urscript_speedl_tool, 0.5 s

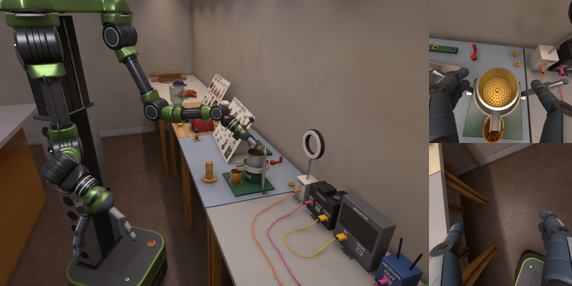R -295 546 527, 24 86 -45, -97 19 -15, 126, tips 0 -75 146, 12 74 147, -12 74 147. L 197 546 1120, 69 70 20, 28 0 -96, 107, tips 0 62 145, 12 -61 147, -12 -62 147. Base. Camera 745, 0 43 90, 100 0 0

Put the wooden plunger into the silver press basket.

speedl(in_tool([0.000, 0.000, 0.000, 0.00, 0.00, 0.00]), a=5) # right
rq_move(0) # right
set_thumb([0.000, 0.000, 0.000]) # right
set_index([0.000, 0.000, 0.000]) # right
set_middle([0.000, 0.000, 0.000]) # right
speedl(in_tool([-0.104, -0.050, -0.109, -0.19, 0.10, 0.19]), a=5) # left
rq_move(124) # left
set_thumb([0.000, -0.032, 0.001]) # left
set_index([0.000, 0.033, 0.000]) # left
set_middle([0.000, 0.035, 0.000]) # left
set_base([0.000, 0.000, 0.000])
